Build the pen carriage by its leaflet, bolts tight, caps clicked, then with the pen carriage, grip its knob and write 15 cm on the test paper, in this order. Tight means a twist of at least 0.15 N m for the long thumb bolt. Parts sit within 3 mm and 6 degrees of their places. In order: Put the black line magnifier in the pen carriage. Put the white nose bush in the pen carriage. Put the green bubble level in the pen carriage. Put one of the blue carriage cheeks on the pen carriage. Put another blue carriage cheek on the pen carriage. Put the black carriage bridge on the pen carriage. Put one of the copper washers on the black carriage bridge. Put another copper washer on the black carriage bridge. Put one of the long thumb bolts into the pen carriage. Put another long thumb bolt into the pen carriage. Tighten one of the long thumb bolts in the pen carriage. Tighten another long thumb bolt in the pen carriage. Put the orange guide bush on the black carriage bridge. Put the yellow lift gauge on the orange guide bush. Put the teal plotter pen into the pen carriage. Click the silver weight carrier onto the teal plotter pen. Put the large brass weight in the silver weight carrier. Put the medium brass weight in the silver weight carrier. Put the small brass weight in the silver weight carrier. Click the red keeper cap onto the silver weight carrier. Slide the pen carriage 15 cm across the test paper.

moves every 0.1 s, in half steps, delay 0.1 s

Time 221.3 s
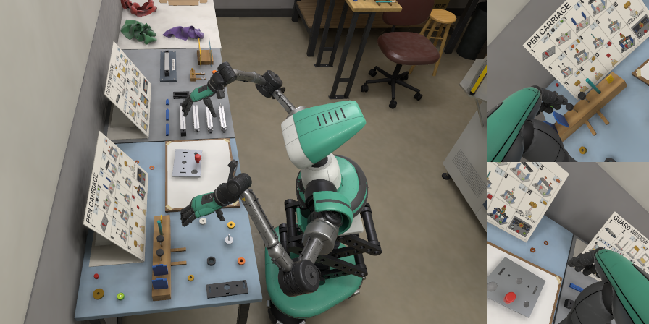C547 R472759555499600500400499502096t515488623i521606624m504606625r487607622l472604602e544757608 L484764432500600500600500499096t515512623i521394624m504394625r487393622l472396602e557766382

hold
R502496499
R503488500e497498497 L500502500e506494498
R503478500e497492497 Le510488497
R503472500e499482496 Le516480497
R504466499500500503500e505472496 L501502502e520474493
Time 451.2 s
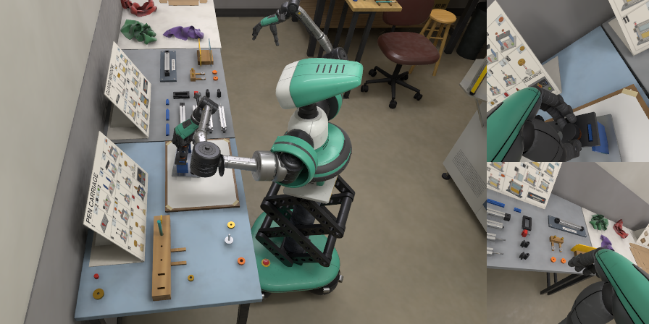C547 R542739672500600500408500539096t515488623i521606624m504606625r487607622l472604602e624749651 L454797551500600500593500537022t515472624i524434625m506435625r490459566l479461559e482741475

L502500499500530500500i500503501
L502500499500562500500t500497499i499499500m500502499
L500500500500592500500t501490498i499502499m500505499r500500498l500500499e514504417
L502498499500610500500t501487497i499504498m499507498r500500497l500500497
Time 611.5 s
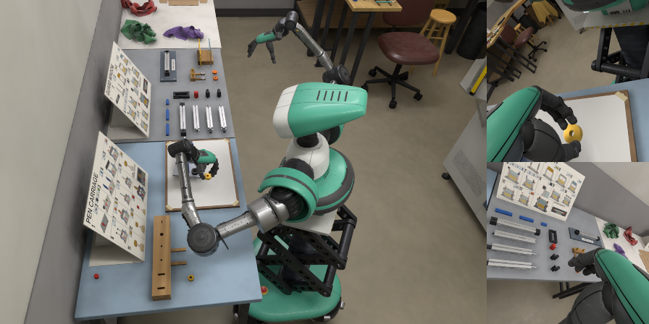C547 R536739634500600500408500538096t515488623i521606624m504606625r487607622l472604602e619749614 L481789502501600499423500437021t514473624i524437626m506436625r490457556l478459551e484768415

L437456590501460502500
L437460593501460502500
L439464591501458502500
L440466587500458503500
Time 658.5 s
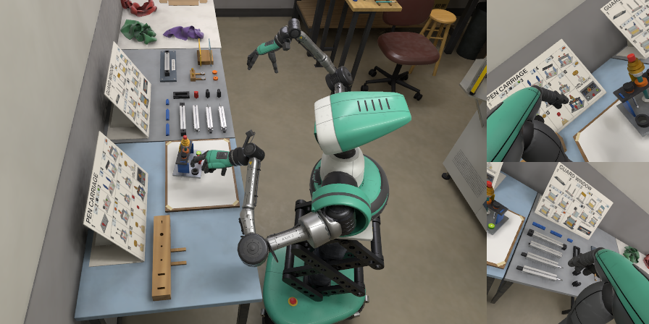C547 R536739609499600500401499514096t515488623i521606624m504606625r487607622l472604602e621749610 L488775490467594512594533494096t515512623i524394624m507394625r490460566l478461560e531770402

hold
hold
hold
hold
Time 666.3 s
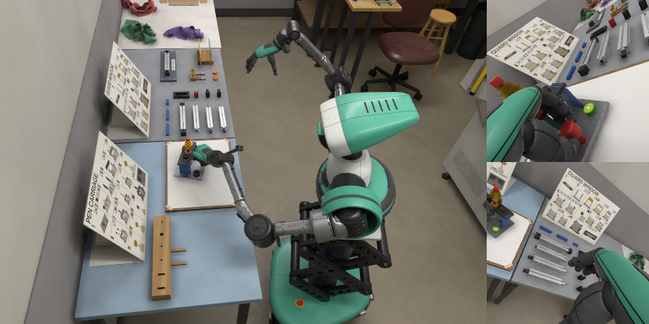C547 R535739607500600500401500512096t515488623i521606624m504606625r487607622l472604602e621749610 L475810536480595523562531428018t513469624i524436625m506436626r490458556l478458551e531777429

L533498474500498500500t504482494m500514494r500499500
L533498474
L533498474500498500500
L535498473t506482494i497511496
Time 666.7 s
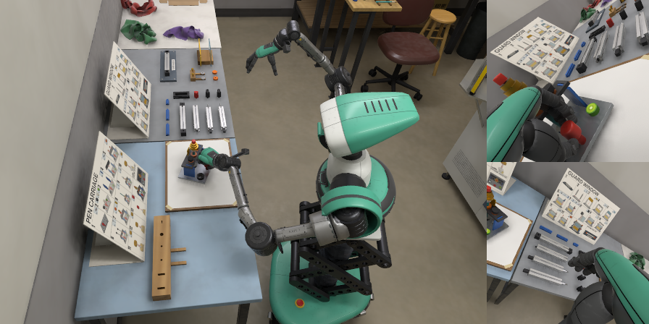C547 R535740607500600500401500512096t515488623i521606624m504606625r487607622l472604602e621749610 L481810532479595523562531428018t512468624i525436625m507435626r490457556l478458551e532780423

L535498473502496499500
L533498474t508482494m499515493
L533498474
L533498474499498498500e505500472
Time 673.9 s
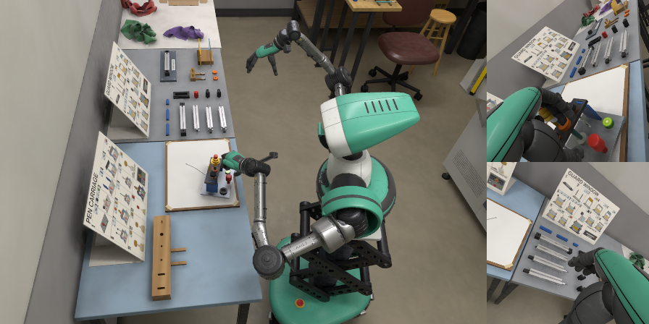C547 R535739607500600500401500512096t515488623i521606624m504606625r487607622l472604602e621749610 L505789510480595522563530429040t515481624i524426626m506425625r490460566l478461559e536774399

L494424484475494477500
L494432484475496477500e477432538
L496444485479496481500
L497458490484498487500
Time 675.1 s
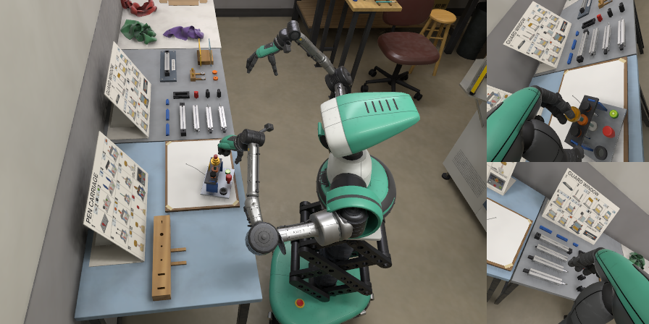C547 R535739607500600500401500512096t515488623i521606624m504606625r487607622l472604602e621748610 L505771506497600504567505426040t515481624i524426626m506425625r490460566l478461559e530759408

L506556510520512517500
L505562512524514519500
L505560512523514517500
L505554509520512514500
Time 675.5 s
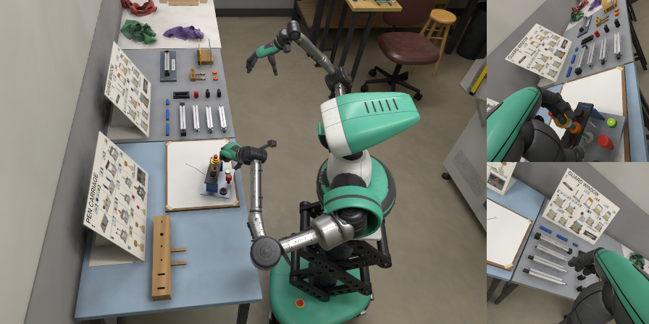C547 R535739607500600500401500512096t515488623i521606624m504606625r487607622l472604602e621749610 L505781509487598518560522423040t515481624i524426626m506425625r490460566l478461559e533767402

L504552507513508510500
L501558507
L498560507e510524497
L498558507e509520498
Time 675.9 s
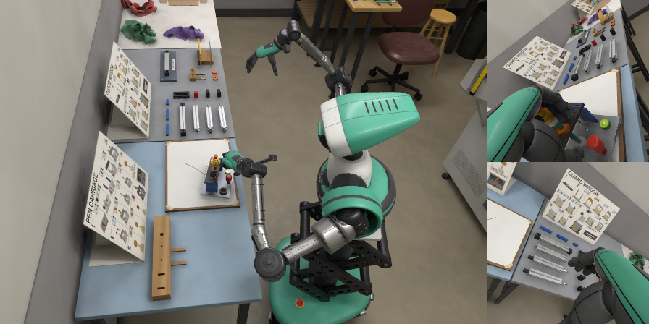C547 R535739607500600500401500512096t515488623i521606624m504606625r487607622l472604602e621749610 L505794511482595525555531422040t515481624i524426626m506425625r490460566l478461559e538777397

L498546504
L500534503
L498518501
hold
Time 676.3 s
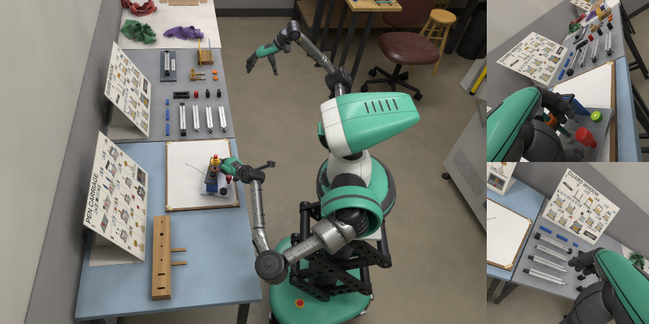C547 R535739607500600500401500512096t515488623i521606624m504606625r487607622l472604602e621749610 L505801511482595525555531422040t515481624i524426626m506425625r490460566l478461559e539780397

hold
hold
L497510503
L494522505500502500500
L494532508
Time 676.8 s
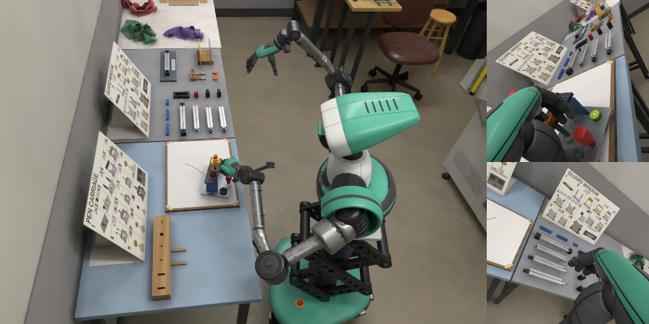C547 R535739607500600500401500512096t515488623i521606624m504606625r487607622l472604602e621749610 L504803512482595525555531422040t515481624i524426626m506425625r490460566l478461559e539780398

L494530508
L494528508
L496522508
L498514504
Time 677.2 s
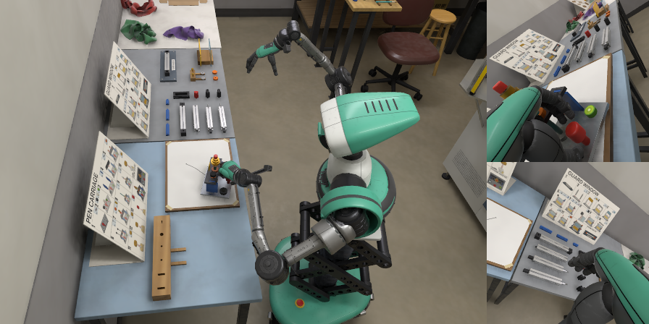C547 R535739607500600500401500512096t515488623i521606624m504606625r487607622l472604602e621749610 L503809514483595525554531422040t515481624i524426626m506425625r490460566l478461559e540783399

hold
hold
Lt500497500i500504500m500503500
Lt500492500i500509500m500509500
Lt500488500i500513500m500512500
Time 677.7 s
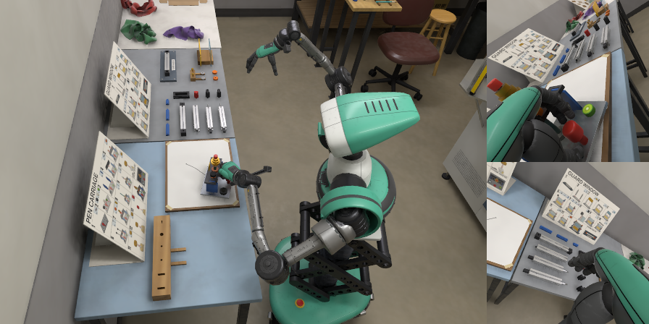C547 R535739607500600500401500512096t515488623i521606624m504606625r487607622l472604602e621749610 L503810514483595525554531422039t515480624i524426626m506426625r490460566l478461559e540784399

Lt500489500i500509500m500512500
Lt500496500i500504500m500506500
Lt500498499i499504499m500501499
Lt501491497i499507498m500503498r500500498l501500499
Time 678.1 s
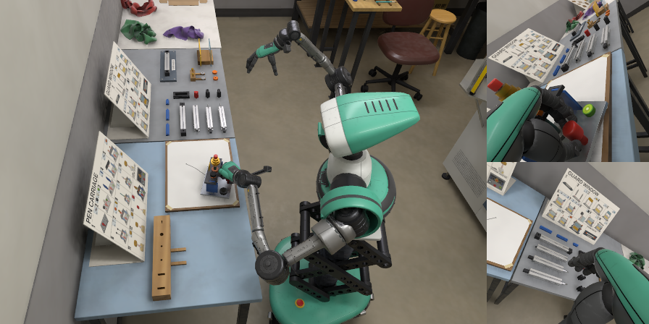C547 R535739607500600500401500512096t515488623i521606624m504606625r487607622l472604602e621749610 L503810514483595525554531422021t515472625i524435626m507437626r490460566l478461559e540784399

Lt501488496i499509497m500504497r500500497l501500497
Lt501489497
Lt501489497i498509497m499505498r500500497l501500497
Li498509498r500500497
Ll500500498
Lm500504499r500500497l500500498
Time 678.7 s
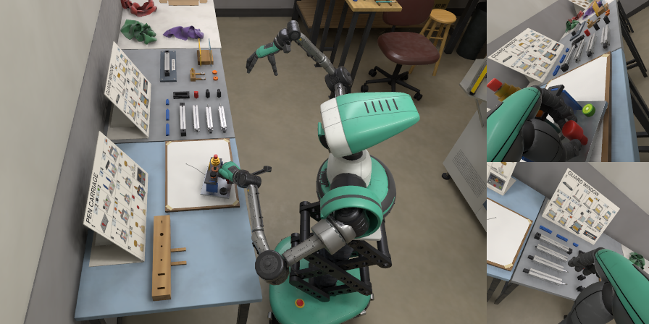C547 R535739607500600500401500512096t515488623i521606624m504606625r487607622l472604602e621749610 L503810514483595525554531422019t515471624i524436626m506438625r490460561l479460555e540784399

hold
L500500500r500499497l500499498
L496500501
L493500501
L488500502t502487497r500499499l500499499
L486500502t501485496i498509497m500504498
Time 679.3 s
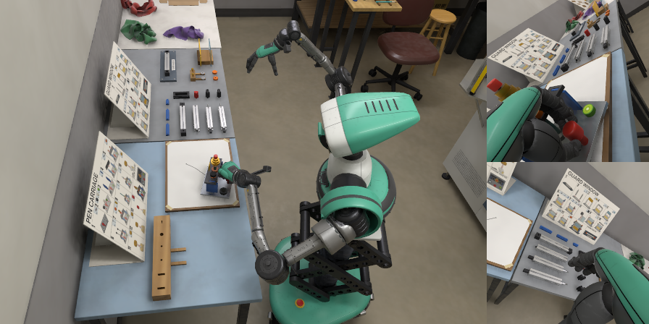C547 R536739607500600500401500512096t515488623i521606624m504606625r487607622l472604602e621749610 L502810514483595525554531422019t515472624i524437626m506439625r490459557l479459552e540784400

L481500503t501483496i498510497r500499499l500499499
L483500501t501483495r499499499
L486500502i498511496
L492500499r500499499
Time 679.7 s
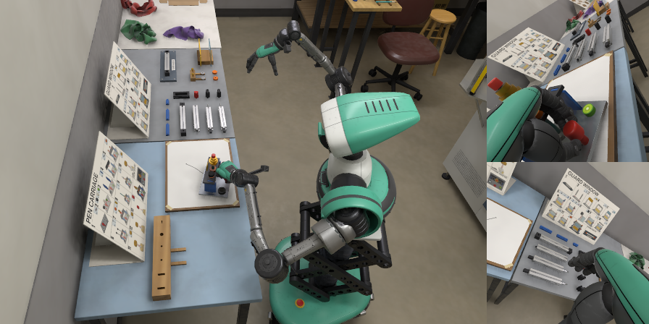C547 R535739607500600500401500512096t515488623i521606624m504606625r487607622l472604602e621749610 L500810514483595525554530422018t515471624i524436626m506440624r490458557l478458551e539783400

hold
hold
hold
hold
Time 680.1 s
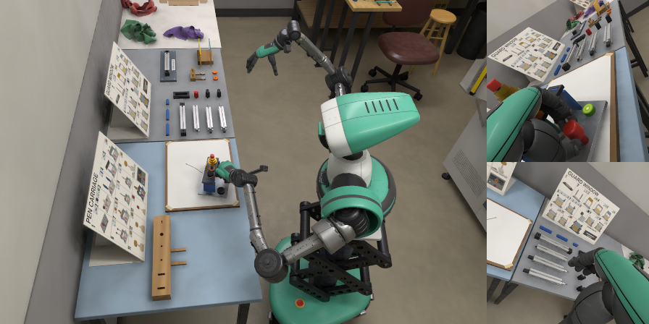C547 R536739607500600500401500512096t515488623i521606624m504606625r487607622l472604602e621749610 L500810514483595525554530422018t516471624i524436626m506440624r490457556l478458551e539783401

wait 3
L497500500t500488497i499509497m500502499
L500500500t500496499i500503499m500501500
Lt500501500i500499500m500499500
Lt500501500i499499500m500499500
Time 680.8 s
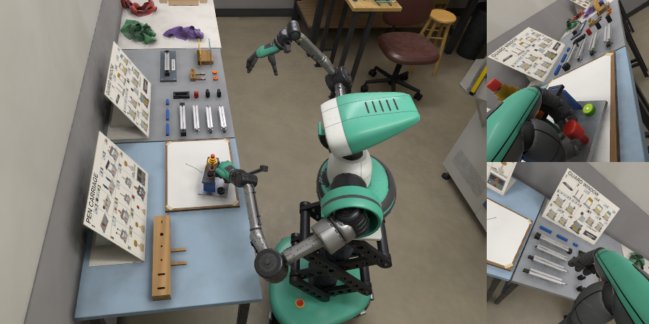C547 R535739607500600500401500512096t515488623i521606624m504606625r487607622l472604602e621749610 L500810514483595525554531422019t515471624i525435626m506439625r490457556l478458551e539783401

Lt500502500i499498500m500498500
hold
Lt500502500i500498500m500498500
Lt500507500i500493500m500491500r500502502l500501501
Lt500508500i500492499m500489500r500502506l500500503
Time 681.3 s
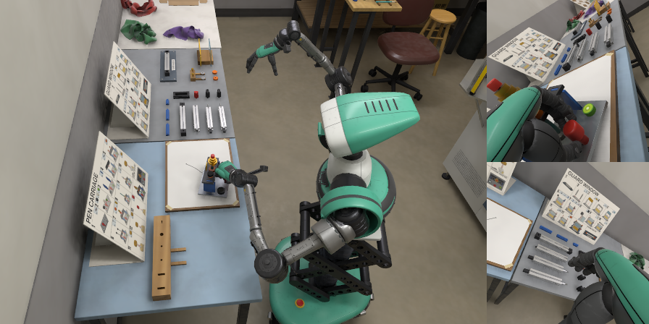C547 R535739607500600500401500512096t515488623i521606624m504606625r487607622l472604602e621749610 L499810514483595525554531422025t515474624i524432626m506436625r490457556l478458551e539783401

Lt500505500i500494499r500500505l500501503
Lr500501503l501502506
Lr500500502
L502496499i500501500m500499501r500500502l500500503
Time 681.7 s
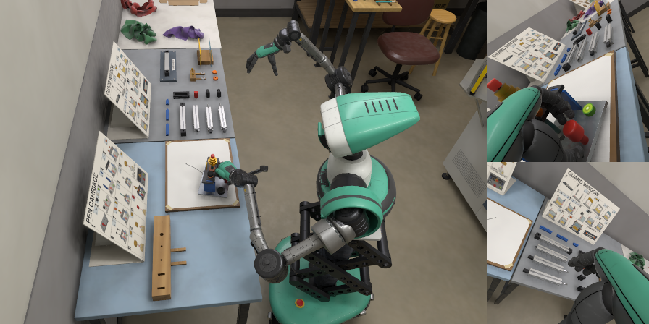C547 R535739607500600500401500512096t515488623i521606624m504606625r487607622l472604602e621749610 L500810514483595525554531422040t515481624i524425625m506427625r490459561l478460556e539783401

L503484497m500499501r500500502l500500502
L505470493r500500502
L507458489r500500502
L507450486r500500502
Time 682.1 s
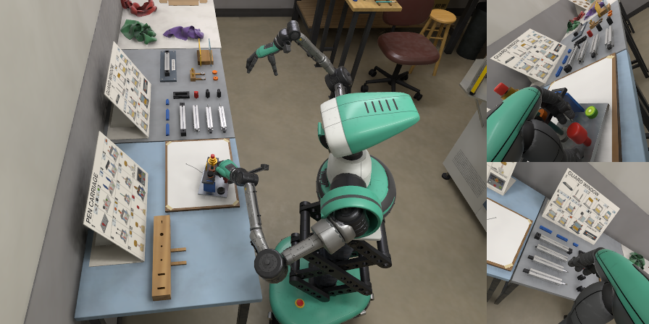C547 R535739607500600500401500512096t515488623i521606624m504606625r487607622l472604602e621749610 L500805513482595526554531422040t515481624i524426625m506425626r490459564l478461559e539781399

L507446486e491470489
L505442488
L501432489
L498420488
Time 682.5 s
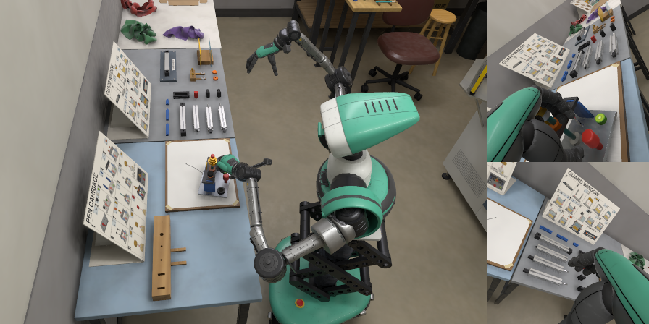C547 R535739607500600500401500512096t515488623i521606624m504606625r487607622l472604602e621749610 L502795511482595526554531422040t515481624i524426625m506425626r490459566l478461559e538777398

L494406487
L487398485497500500500
L478400487493496495500
L468410490487490490500
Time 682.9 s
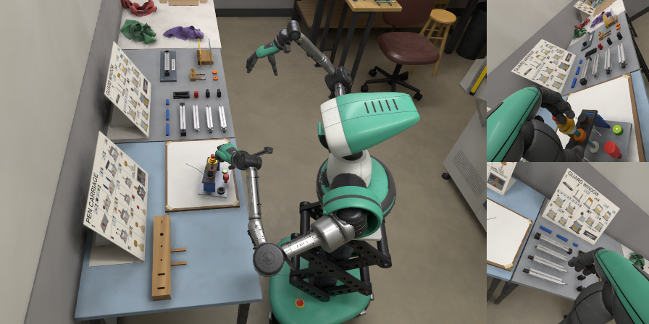C547 R535739607500600500401500512096t515488623i521606624m504606625r487607622l472604602e621749610 L500777508483595525554530422040t515481624i524426625m506425626r490459566l478461559e535769398

L461424494480486483500e472428547
L456434495476484481500
L456444495476484481500
L462454495479486484500
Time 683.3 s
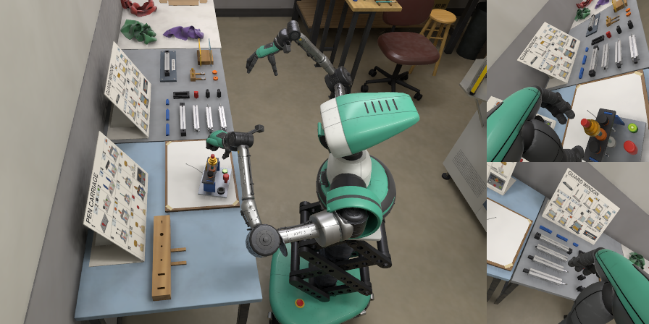C547 R535739607500600500401500512096t515488623i521606624m504606625r487607622l472604602e621749610 L493762506493599510564513424040t515481624i524426625m506425626r490459566l478461559e530756406

L473466496485490489500
L482478497489494493500
L490488498
hold
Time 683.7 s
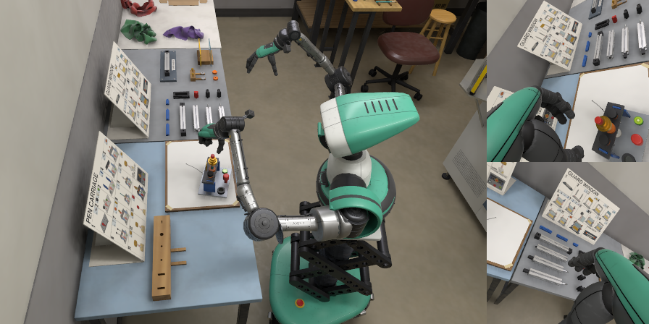C547 R535739607500600500401500512096t515488623i521606624m504606625r487607622l472604602e621749610 L488756505500600500569500428040t515481624i524426625m506425626r490459566l478461559e528747416

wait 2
L498510507500494500500
L496522517500488500500
L496538529500482500500
L494550539500478500500
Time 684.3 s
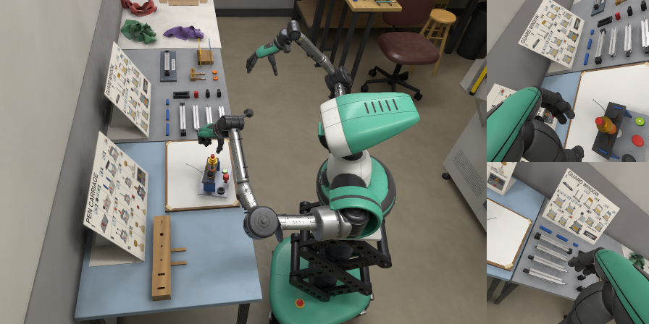C547 R535739607500600500401500512096t515488623i521606624m504606625r487607622l472604602e621749610 L487757506500600500572500431040t515481624i524426625m506425626r490459566l478461559e528747417

L494556542500474500500
L492554541500474500500
L495544528501480502500
L497536518501488502500
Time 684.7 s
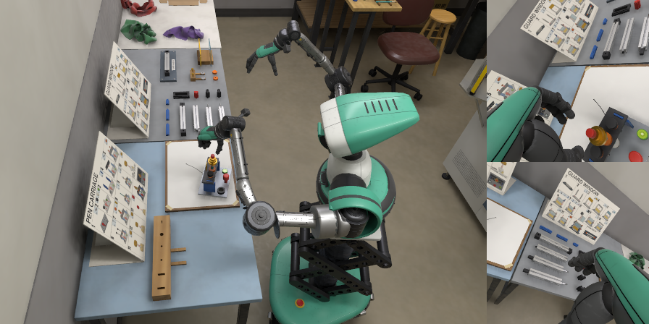C547 R535739607500600500401500512096t515488623i521606624m504606625r487607622l472604602e621749610 L485769515501600500584499445040t515481624i524426625m506425626r490459566l478461559e527751425

L499532508
L500532503500498500500
L500532500e500508494
L500528500
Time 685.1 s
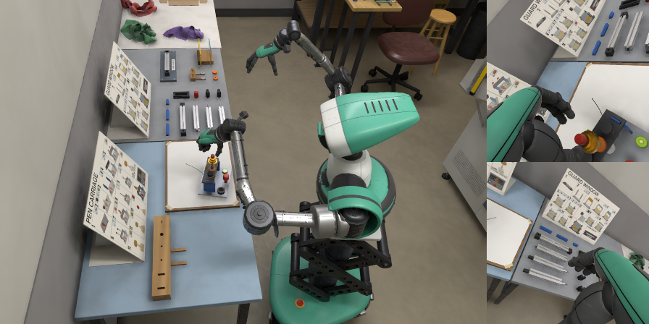C547 R535739607500600500401500512096t515488623i521606624m504606625r487607622l472604602e621749610 L485776517500600500586500449040t515481624i524426625m506425626r490459566l478461559e527754425

L500516500
hold
hold
hold
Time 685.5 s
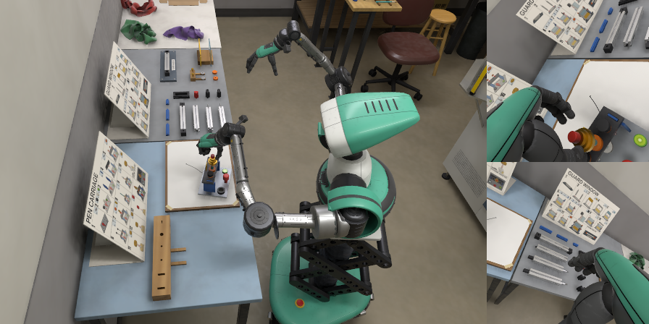C547 R535739607500600500401500512096t515488623i521606624m504606625r487607622l472604602e621749610 L485779517500600500586500449040t515481624i524426625m506425626r490459566l478461559e527754424

L500498500
L497498503
L495498504
L495500504
L496500501
L496500501
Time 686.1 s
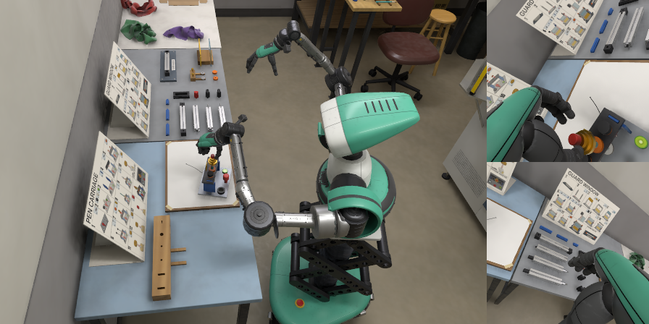C547 R535739607500600500401500512096t515488623i521606624m504606625r487607622l472604602e621749610 L484779518500600500586500448040t515481624i524426625m506425626r490459566l478461559e527754425

hold
L498498501
L498498501
hold
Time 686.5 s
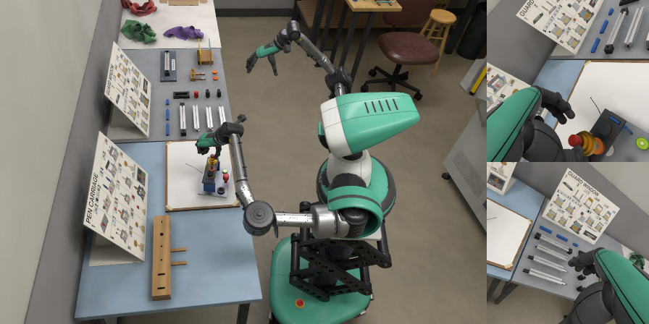C547 R535739607500600500401500512096t515488623i521606624m504606625r487607622l472604602e621749610 L484779518500600500586500449040t515481624i524426625m506425626r490459566l478461559e527754426

L498500501
L497500500
L497500500
hold
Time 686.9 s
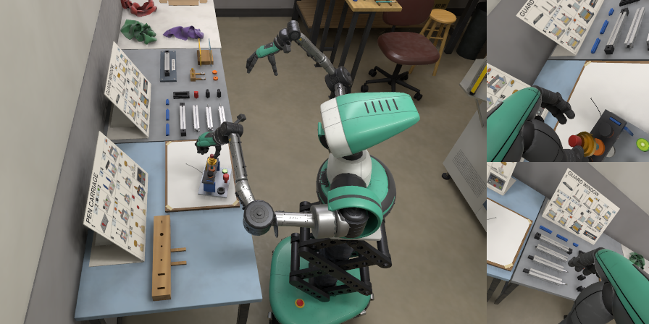C547 R535739607500600500401500512096t515488623i521606624m504606625r487607622l472604602e621749610 L483779518500600500586500448040t515481624i524426625m506425626r490459566l478461559e527754426

hold
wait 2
L498500501
hold
hold
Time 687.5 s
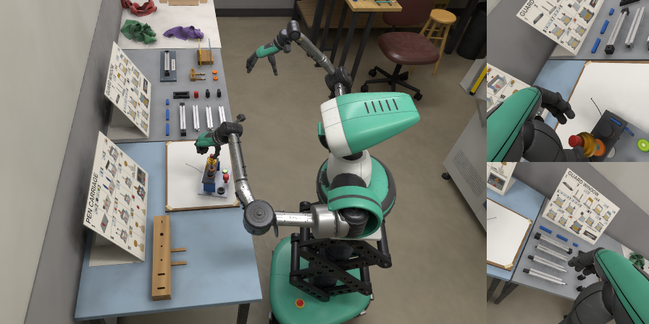C547 R535739607500600500401500512096t515488623i521606624m504606625r487607622l472604602e621749610 L483779518500600500586500449040t515481624i524426625m506425626r490459566l478461559e527754426

hold
L502498499
hold
L502498499
L503500497
hold
L505500496
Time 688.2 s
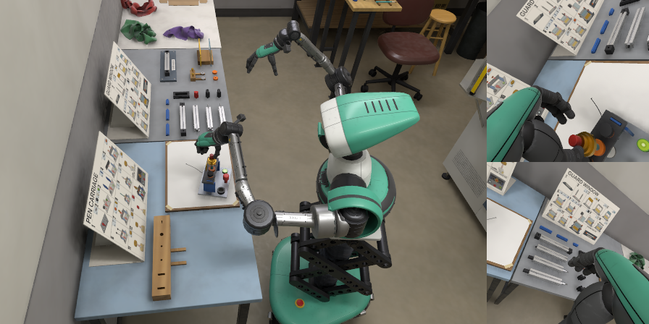C547 R535739607500600500401500512096t515488623i521606624m504606625r487607622l472604602e621749610 L483779518500600500586500449040t515481624i524426625m506425626r490459566l478461559e527754426

L506498498
L506498498
L504500499
L502500499
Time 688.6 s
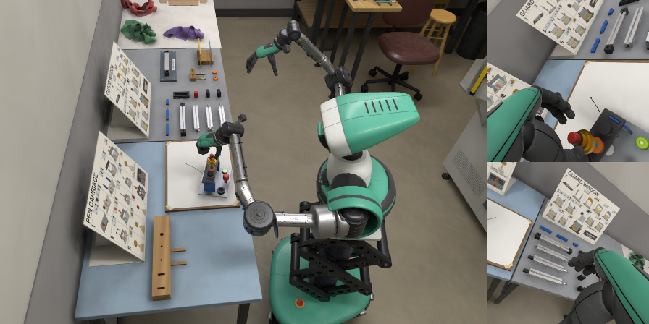C547 R535739607500600500401500512096t515488623i521606624m504606625r487607622l472604602e621749610 L484779518500600500586500449040t515481624i524426625m506425626r490459566l478461559e527754425

hold
hold
L500486500
L502472499
L502458499
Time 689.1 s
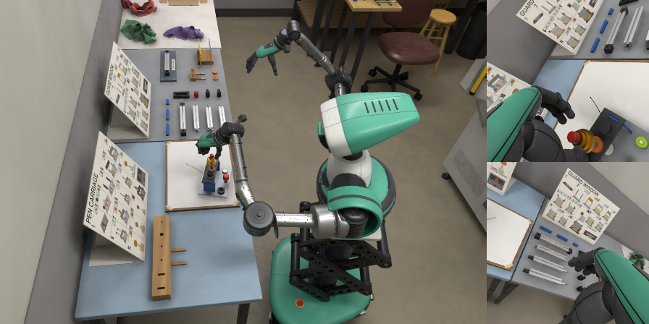C547 R535739607500600500401500512096t515488623i521606624m504606625r487607622l472604602e621749610 L484777517500600500586500449040t515481624i524426625m506425626r490459566l478461559e527753426

L502452499
L505446493
L507442486
L512434477
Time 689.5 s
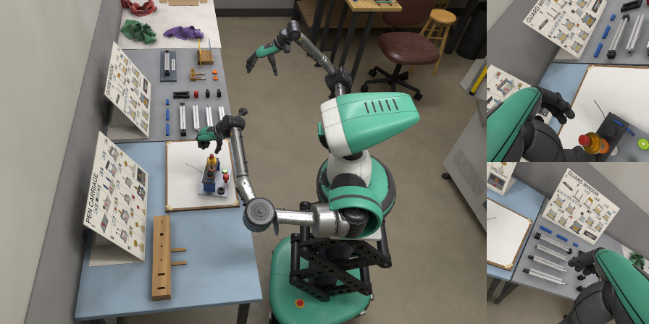C547 R535739607500600500401500512096t515488623i521606624m504606625r487607622l472604602e621749610 L485768517500600500586500449040t515481624i524426625m506425626r490459566l478461559e527749426

L514426470
L515426469e504460483
L515434471
L512450480
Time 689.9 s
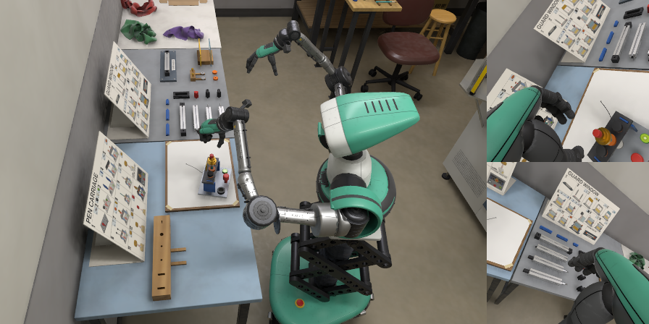C547 R535739607500600500401500512096t515488623i521606624m504606625r487607622l472604602e621749610 L487755512500600500586500448040t515481624i524426625m506425626r490459566l478461559e527744424

L508466488
L505482493
hold
hold
